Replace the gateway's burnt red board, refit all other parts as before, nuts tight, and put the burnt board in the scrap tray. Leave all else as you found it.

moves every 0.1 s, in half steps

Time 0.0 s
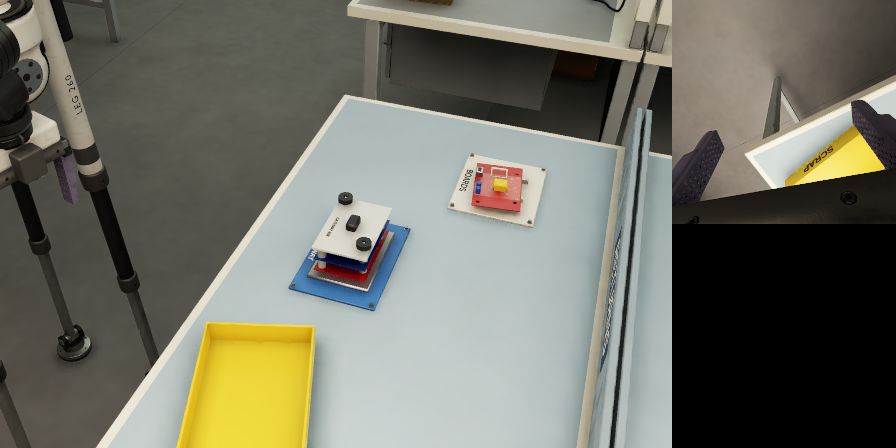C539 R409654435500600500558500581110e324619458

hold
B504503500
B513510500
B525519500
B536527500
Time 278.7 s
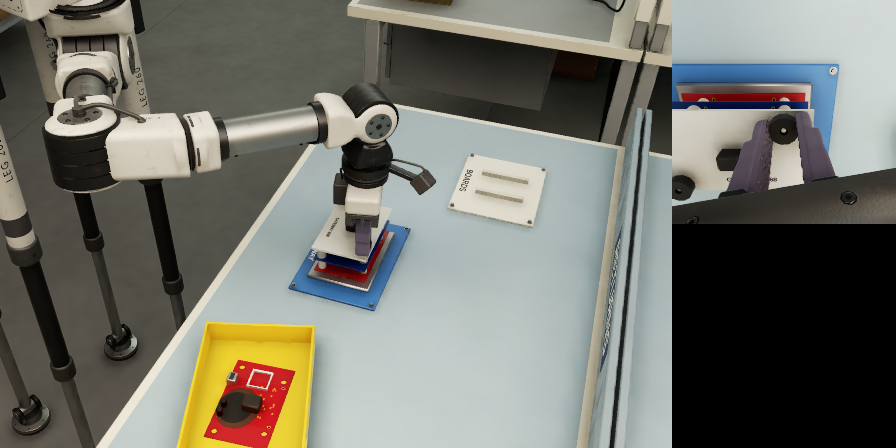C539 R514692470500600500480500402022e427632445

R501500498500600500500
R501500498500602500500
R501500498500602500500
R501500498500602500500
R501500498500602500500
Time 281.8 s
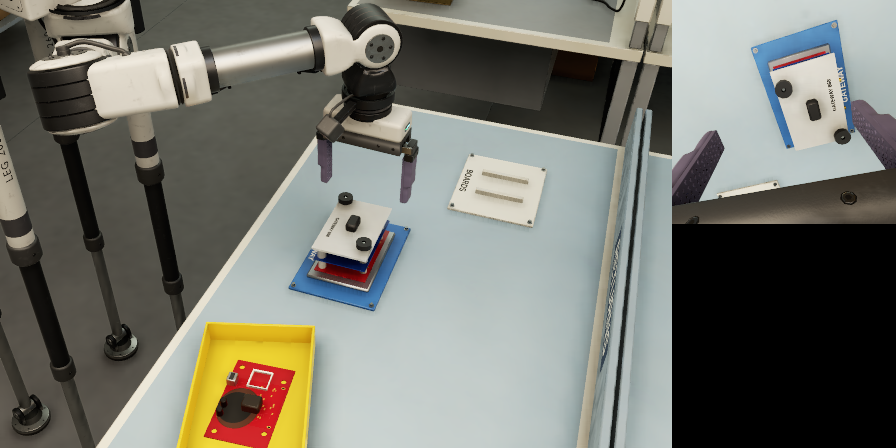C539 R514665469501600500408501539110e425615449

hold
hold
hold
hold
hold
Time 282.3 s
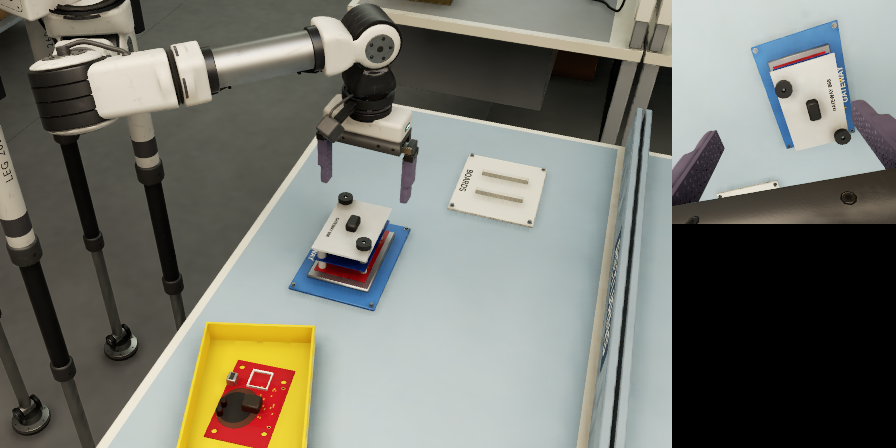C539 R514665469501600500408501539110e426615449

done
